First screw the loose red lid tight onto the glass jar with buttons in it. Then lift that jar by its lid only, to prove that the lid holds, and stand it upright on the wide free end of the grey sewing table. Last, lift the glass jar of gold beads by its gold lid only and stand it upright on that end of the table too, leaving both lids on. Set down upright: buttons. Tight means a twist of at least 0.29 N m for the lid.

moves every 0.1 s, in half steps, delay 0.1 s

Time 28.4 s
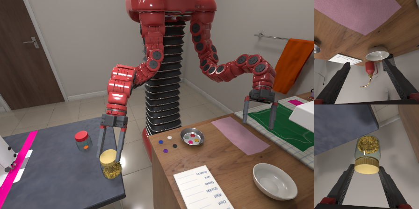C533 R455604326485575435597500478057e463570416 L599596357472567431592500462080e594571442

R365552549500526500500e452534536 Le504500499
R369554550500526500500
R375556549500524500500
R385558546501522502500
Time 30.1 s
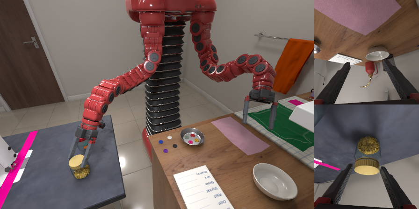C533 R417629339470575441589500455074e451583428 L599596357472567431592500462080e595571442

R503492503
R506470510
R509446518
R513420527
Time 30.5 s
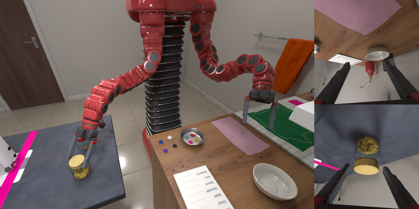C533 R418628339470575441589500455080e450582428 L599596357472567431592500462080e594571442

R516402535e473464519 Le504500499
R517398536e474464517 Le504500499
R515406533
R508432525
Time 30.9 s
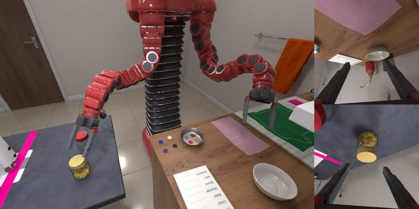C533 R420615344469575441589501454080e447577432 L599596357472567431592500462080e595571442

R503460514
hold
R501492504
hold
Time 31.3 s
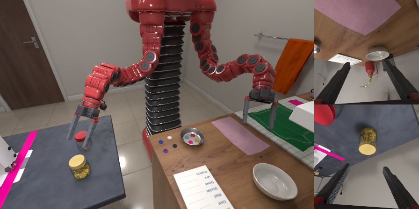C533 R421607346470575441589501455080e445574433 L599596357472567431592500462080e595571442

hold
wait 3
R503496503
hold
hold
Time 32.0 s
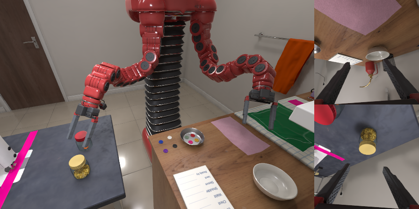C533 R421607346470575441589500455080e444573433 L599596357472567431592500462080e595571442

hold
hold
hold
hold
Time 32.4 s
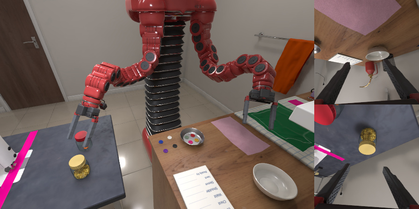C533 R421607346470575441589500455080e444573433 L599596357472567431592500462080e595571442

hold
hold
hold
hold
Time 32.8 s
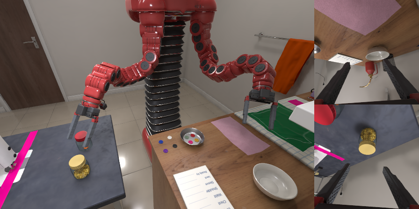C533 R421607346470575441589500455080e444573433 L599596357472567431592500462080e595571442

done
